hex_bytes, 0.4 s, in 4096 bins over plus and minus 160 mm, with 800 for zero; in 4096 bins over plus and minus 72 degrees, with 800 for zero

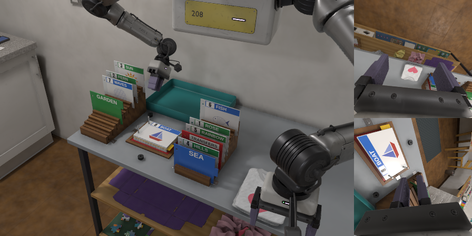R -95 713 1244, -29 75 -60, -49 -65 -58, 18. L 205 556 434, 0 100 0, -92 0 40, 94. Base. Camera 943, 0 57 82, 100 0 0

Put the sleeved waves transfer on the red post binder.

5768967749D37C27CBCE9800800800800800800000800800800
